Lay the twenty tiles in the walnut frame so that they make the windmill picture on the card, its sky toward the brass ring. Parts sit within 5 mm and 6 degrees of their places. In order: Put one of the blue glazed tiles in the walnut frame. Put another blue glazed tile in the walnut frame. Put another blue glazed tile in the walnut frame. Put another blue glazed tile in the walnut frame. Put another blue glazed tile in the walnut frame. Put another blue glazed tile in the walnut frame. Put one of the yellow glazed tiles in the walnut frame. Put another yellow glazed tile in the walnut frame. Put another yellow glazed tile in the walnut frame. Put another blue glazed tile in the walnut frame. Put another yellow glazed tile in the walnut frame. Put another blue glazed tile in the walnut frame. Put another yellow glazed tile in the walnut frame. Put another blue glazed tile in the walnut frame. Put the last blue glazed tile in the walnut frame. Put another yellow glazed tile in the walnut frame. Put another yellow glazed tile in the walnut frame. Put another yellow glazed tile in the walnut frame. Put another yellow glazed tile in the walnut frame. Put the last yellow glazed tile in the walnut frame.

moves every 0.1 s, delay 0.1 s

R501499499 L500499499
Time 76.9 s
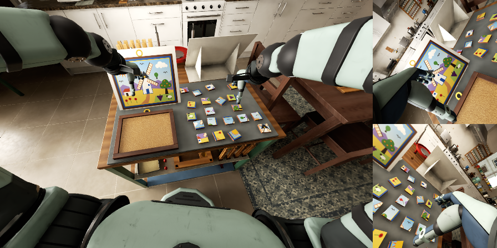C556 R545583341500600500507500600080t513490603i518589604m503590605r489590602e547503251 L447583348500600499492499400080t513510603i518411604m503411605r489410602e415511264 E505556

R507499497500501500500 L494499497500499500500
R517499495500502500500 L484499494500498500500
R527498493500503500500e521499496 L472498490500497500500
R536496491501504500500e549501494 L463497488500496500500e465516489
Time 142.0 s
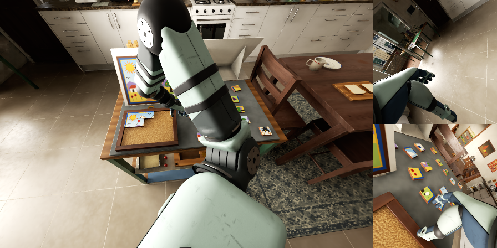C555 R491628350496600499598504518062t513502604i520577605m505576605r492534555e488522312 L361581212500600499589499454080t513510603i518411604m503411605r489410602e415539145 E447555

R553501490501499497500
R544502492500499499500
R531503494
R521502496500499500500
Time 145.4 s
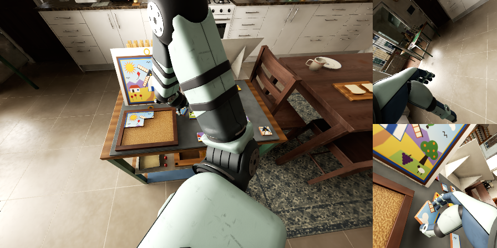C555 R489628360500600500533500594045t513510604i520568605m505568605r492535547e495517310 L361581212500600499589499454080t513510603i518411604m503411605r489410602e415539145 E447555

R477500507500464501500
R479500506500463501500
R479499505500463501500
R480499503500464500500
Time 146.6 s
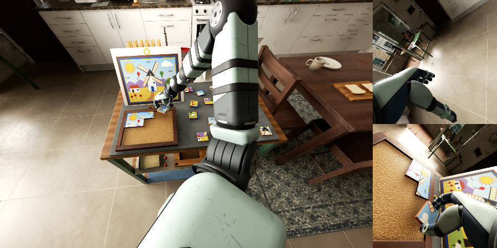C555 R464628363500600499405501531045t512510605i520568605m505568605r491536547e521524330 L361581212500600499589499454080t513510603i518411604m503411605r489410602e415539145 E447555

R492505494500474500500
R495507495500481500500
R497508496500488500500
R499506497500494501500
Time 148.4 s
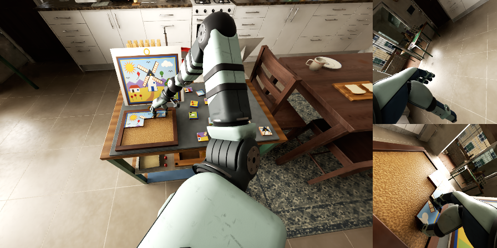C555 R461637361501600502401501488046t513509605i520568605m505568605r491536547e516534336 L361581212500600499589499454080t513510603i518411604m503411605r489410602e415539145 E447555

R502494499497501515500i500501500m500501500
R497494499497501515500t499500500i500502500m500502500
R491496499498500510500t500497500i500504500m500503500
R488498498t500496500i500504500m500504500
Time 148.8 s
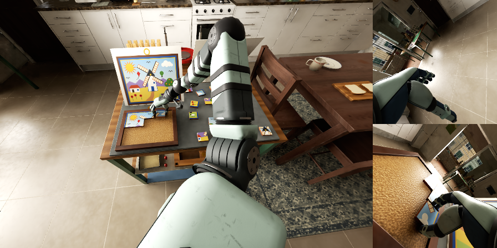C555 R460635361486599499402485489049t512508605i520569605m505569605r491536547e523537339 L361581212500600499589499454080t513510603i518411604m503411605r489410602e415539145 E447555

R490499498
R495500499
R499500499500500501500
hold
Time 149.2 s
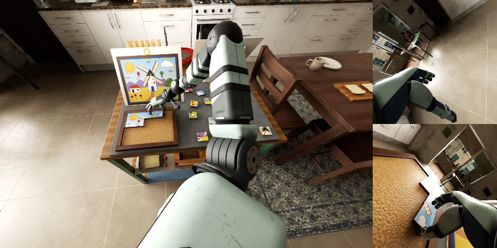C555 R456635361482598498402482489057t512503604i520573605m506573605r491536547e522539340 L361581212500600499589499454080t513510603i518411604m503411605r489410602e415539145 E447555

Rt500502500
R501499500t500499500i500503500m500503500r500499502
R504496500r500499504
R509492501i500503500m500503500r500500505
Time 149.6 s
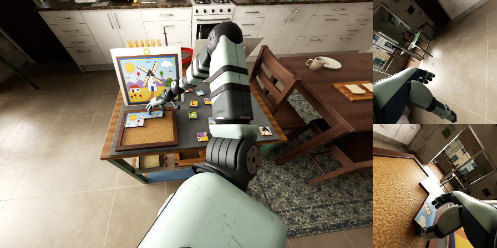C555 R456635361481598498402481489058t512502604i520574605m506574605r491536547e522539340 L361581212500600499589499454080t513510603i518411604m503411605r489410602e415539145 E447555

R521486503r501499505
R535483506500499500500r501499504
R548485511r500499504
R557491515500498500500
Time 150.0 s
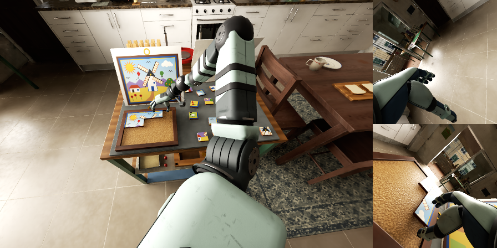C555 R464630362481598498402481488062t512501604i520576605m506576605r492534553e529535338 L361581212500600499589499454080t513510603i518411604m503411605r489410602e415539145 E447555

R560497519500498499500t500501500
R560500523501498497500r500500501e517504499
R557501528503498495500e510506501
R553500534505498493500
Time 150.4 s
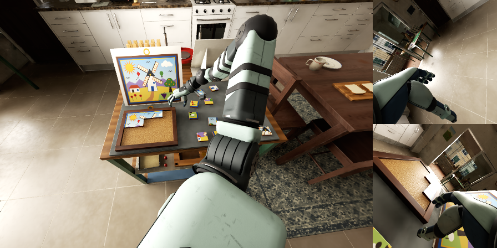C555 R488628370483599498402483486062t512502604i520576605m506576605r491534555e540535336 L361581212500600499589500454080t513510603i518411604m503411605r489410602e415539145 E447555

R544500543507498492500
R534500551508498492500
R514501557507498493500
R496500558505498496500
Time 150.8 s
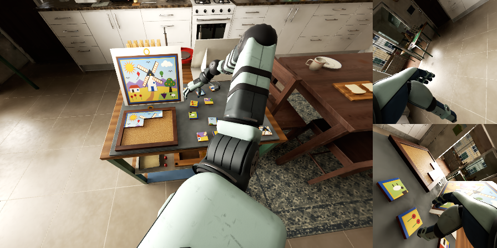C555 R508628388494600507402495481061t512502604i520576605m506576605r491534556e543541339 L361581212500600499589500454080t513510603i518411604m503411605r489410602e415539145 E447555

R487499549504498498500
R485499537
R485499527
R488500519
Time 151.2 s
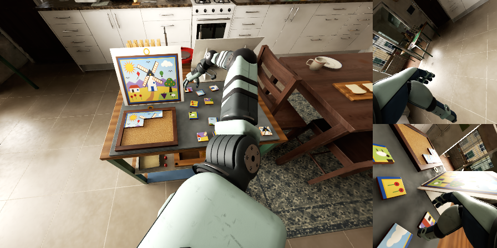C555 R504628408498599511403500478061t512502604i520576605m506576605r491534556e540559346 L361581212500600499589499454080t513510603i518411604m503411605r489410602e415539145 E447555

R492500511
R495499505
hold
R499499499
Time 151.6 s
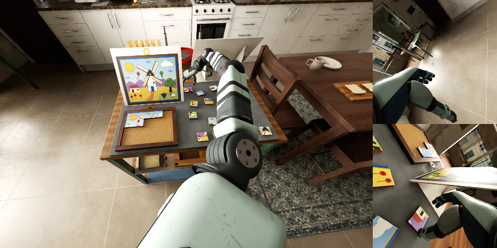C555 R500629414498599512402500478061t512502604i520576605m506576605r491534556e536567348 L361581212500600499589499454080t513510603i518411604m503411605r489410602e415539145 E447555

hold
R500499499
hold
hold
R501513498
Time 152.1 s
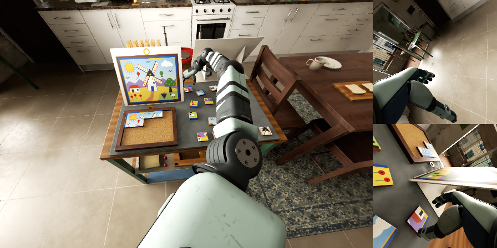C555 R500629415498599512402500478061t512502604i520576605m506576605r491534556e536568348 L361581212500600499589499454080t513510603i518411604m503411605r489410602e415539145 E447555

R502526497t500502500i500499500m500498500
R503527498t500506500i500495500m500495500
R501519499500500501500t500509500i500492500m500491500
R501509499t500505500i500491500m500495500
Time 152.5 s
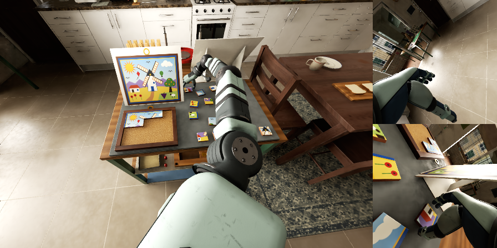C555 R500638414497599512403500478056t512505604i520574605m506573605r491534556e536572348 L361581212500600499589499454080t513510603i518411604m503411605r489410602e415539145 E447555

Rt500505500i500496500m500495500
Rt500501500i500501500m500499500
R500499498t501506500i500499500m500497500r500500499
Rt501511499i500496499m500496499r500500497
Rt501514499i500494500m500494499
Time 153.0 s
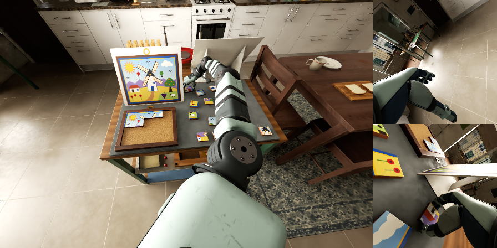C555 R500640414497599512403500478048t512509604i520570606m506569606r491534556e536575348 L361581212500600499589499454080t513510603i518411604m503411605r489410602e415539145 E447555

hold
Rt500514499i499493500m500492499r500500498
R499498498r500500498
R499498497r500500498
Rr500500498
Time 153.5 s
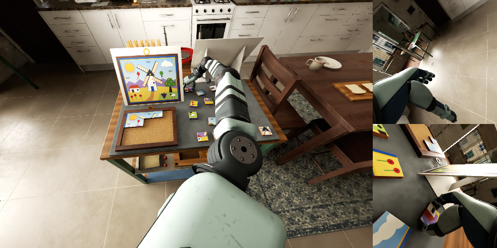C555 R500640414497599512403500478045t512510605i520568606m506568606r491534552e535574348 L361581212500600499589499454080t513510603i518411604m503411605r489410602e415539145 E447555

hold
Rt501514498i500493499r500501498
hold
R501494499
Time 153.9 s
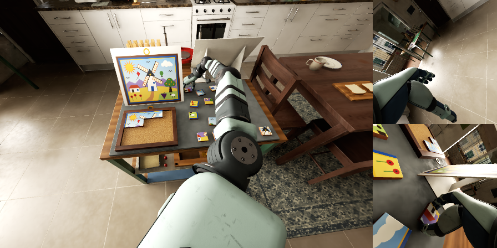C555 R500640414497599512403499478045t512510605i520568606m506568606r491535549e536574348 L361581212500600499589499454080t513510603i518411604m503411605r489410602e415539145 E447555

R501486500500500499500r500501498
R505480495500499499500
R510479485500498500500
R516480476500497500500
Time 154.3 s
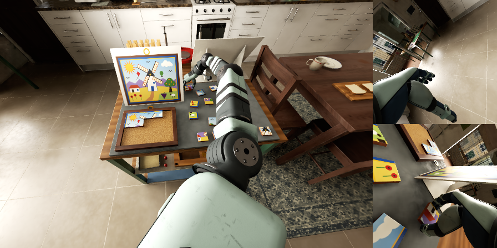C555 R501634413498599512403501477045t512510605i520568605m506568606r491536547e536570348 L361581212500600499589499454080t513510603i518411604m503411605r489410602e415539145 E447555

R521485469500496500500e518459489
R524490464500495500500e516461488
R526493459500494500500
R528496453500491500500
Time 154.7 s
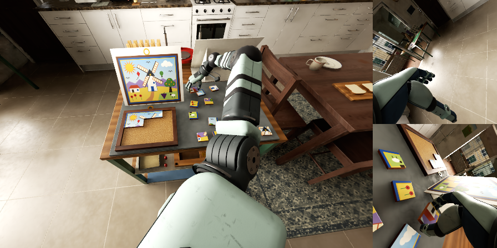C555 R510629401496599512404500471045t512510605i520568605m506568606r491536547e543554344 L361581212500600499589500454080t513510603i518411604m503411605r489410602e415539145 E447555

R528498445499489499500
R525500440499487499500
R517500438499485499500
R506500437499482499500
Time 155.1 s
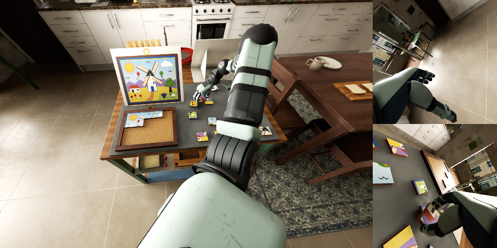C555 R521628378495599511410500456045t512510605i520568605m506568606r491536547e543539338 L361581212500600499589500454080t513510603i518411604m503411605r489410602e415539145 E447555

R495500439499479499500
R481499442499477499500e456480491
R469499446499476499500
R458500454499477499500
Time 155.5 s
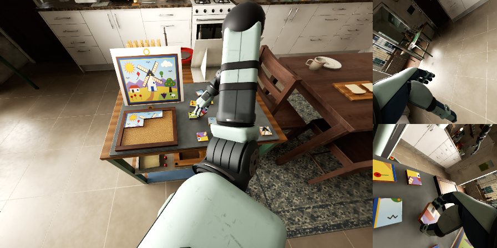C555 R516628354493599509426500432045t512510605i520568605m506568606r491536547e529529334 L361581212500600499589499454080t513510603i518411604m503411605r489410602e415539145 E447555

R452500461499477499500
R447500469500479500500
R444499475500480501500
R442499479500481501500
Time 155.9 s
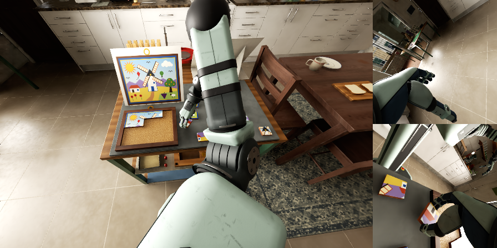C555 R495628339491599506451500413045t512510605i520568605m506568606r491536547e508525328 L361581212500600499589499454080t513510603i518411604m503411605r489410602e415539145 E447555

R442499483500482501500
R441499486500483501500
R440499489500484501500t502514498m499493498
R440499492501484501500
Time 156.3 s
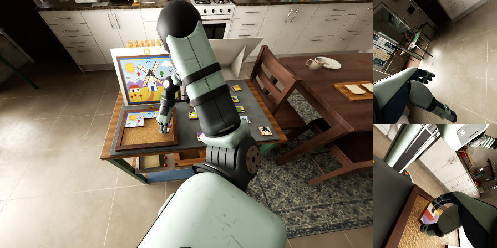C555 R470628332489599503476500403045t512510605i520568605m506568606r491536547e494526322 L361581212500600499589499454080t513510603i518411604m503411605r489410602e415539145 E447555

R439498493501485501500
R439499494500486501500
R441500496500486501500
R449502498500488501500
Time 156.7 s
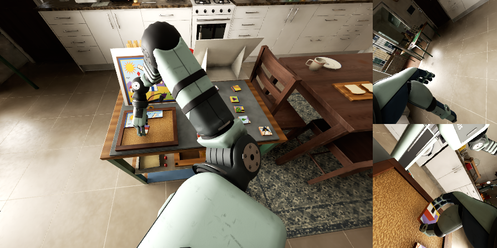C555 R444628329489599500498500400045t513510605i520568605m505568605r491536547e484534322 L361581212500600499589500454080t513510603i518411604m503411605r489410602e415539145 E447555

R459504499500491501500
R472507499500494501500
R483508499500496501500
R493506500
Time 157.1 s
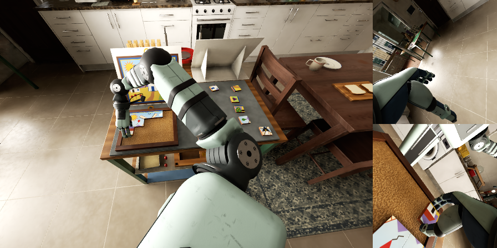C555 R428631327489599499511500401045t513510605i520568605m505568605r491536547e479548326 L361581212500600499589499454080t513510603i518411604m503411605r489410602e416539145 E447555

R499503500
hold
hold
Rt500514499
hold
